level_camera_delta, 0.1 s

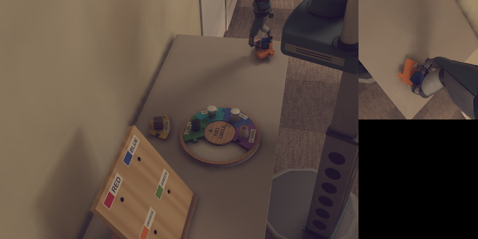R 294 1092 1577, 60 80 -3, -80 60 3, 24, tips 15 36 122, 23 73 95, 4 76 100. Base. Camera 2039, -6 70 72, 100 9 0

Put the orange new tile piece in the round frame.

R481456455500483500485t502513495i500498500m500498500 B500500500
